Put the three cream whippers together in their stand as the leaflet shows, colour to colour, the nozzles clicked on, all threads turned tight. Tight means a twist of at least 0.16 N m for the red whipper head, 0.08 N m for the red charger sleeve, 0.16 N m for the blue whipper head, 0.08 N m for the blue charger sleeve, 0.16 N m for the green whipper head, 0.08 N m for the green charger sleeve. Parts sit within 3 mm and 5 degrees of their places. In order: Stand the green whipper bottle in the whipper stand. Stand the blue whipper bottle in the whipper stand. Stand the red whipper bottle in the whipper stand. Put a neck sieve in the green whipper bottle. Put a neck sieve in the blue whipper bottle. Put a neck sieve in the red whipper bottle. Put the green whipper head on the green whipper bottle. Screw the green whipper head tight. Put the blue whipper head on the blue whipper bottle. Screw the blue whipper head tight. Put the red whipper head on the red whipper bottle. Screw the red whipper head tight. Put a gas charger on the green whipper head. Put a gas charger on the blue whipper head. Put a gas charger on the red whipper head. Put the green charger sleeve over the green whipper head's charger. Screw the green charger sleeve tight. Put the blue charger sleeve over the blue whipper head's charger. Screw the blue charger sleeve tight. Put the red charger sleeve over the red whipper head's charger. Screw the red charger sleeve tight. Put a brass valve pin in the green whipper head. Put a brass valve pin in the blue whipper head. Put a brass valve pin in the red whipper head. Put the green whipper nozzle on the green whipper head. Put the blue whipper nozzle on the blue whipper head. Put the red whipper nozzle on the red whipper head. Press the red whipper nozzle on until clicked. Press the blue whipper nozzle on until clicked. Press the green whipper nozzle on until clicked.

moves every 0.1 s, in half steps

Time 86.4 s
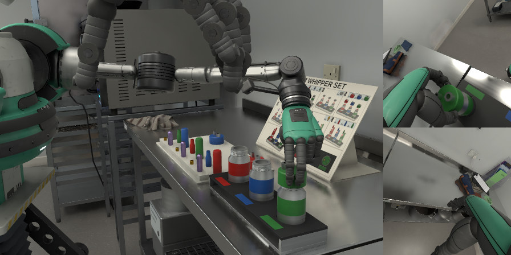C514 R492506326500600500599500486096t515488623i521606624m504606625r487607622l472604602e413512293 L548571431500600500509500600052t514487624i524421625m507419625r490457556l478458551e476522483

L499506502502496501500t500501500i500498500m500499500
L501502503502478501500t500501500i500498500m500498500
L501496503502456501500t500502500i500498500m500498500e489504569
L501496503500428500500t501506500i500495500m500495500r500502502l500501502
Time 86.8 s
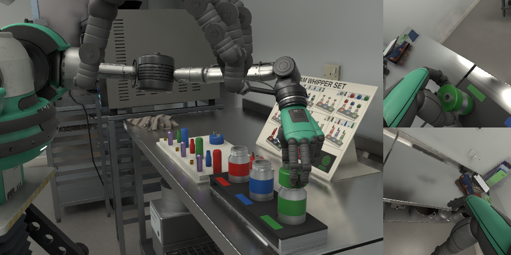C514 R492506326500600500599500486096t515488623i521606624m504606625r487607622l472604602e413512293 L548571431499600502489498599057t513489624i524418625m507416625r490457556l478458551e475523490

L499498502500408500500t501505500i500495500m499495500r500501504l500501503
L497498501497400501500t501503500i499496500m499497500r500502507l501502506
L498498499498402499500t501500500i500499500m499500500l501501503
L499498497498404499500m500502500r500500504
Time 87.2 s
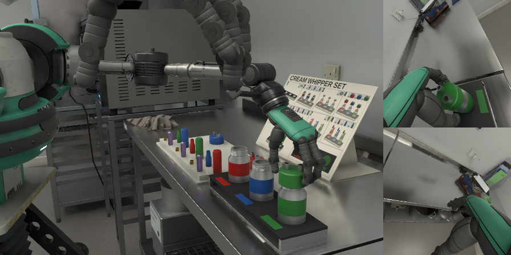C514 R492505326500600500599500486096t515488623i521606624m504606625r487607622l472604602e413512293 L547572431499600501430499571064t514493624i524413625m506413625r490459563l479460556e471521506

L499500497500402500500i500501500r500500502l500500502
L501500498499398502500r500500502
L501498498500392500500i500501500m500501500
L501498498500388500500r500500502l500500502
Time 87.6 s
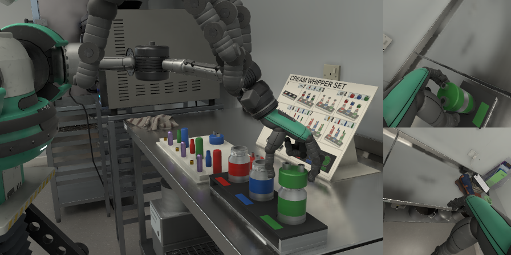C514 R492505326500600500599500486096t515488623i521606624m504606625r487607622l472604602e413512293 L547571431499600499400499509063t515492624i524414625m506414625r490459565l478460558e472517504

L499498497501386498500r500501501e526492421
L501500498500384500500r500501501
L501500498502384501500l501501501
L500500500502388501500e513504379
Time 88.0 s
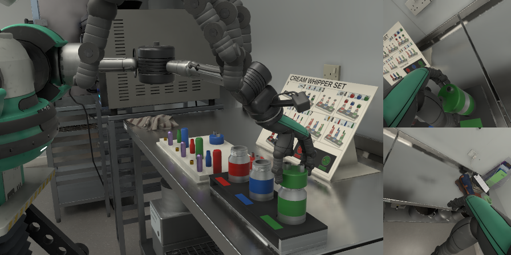C514 R492505326500600500599500486096t515488623i521606624m504606625r487607622l472604602e413512293 L548571431500600499423499436063t515492624i524414625m506414625r490460566l479461559e476517487

L497500498502402501500
L496500500502424501500
L496502500501458503500
hold
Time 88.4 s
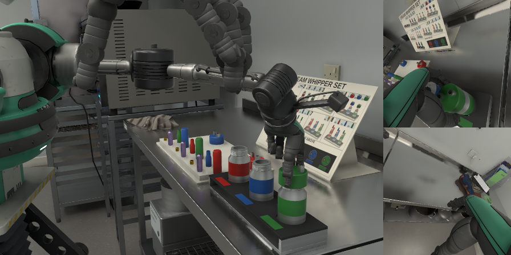C514 R492506326500600500599500486096t515488623i521606624m504606625r487607622l472604602e413512293 L548571431501600500458500409063t515492624i524414625m506414625r490460566l479461560e476517468

hold
L499500502500500500500
hold
Lt500496500i500503500m500503500
L502498497502500501500t500494500i500505500m500505500
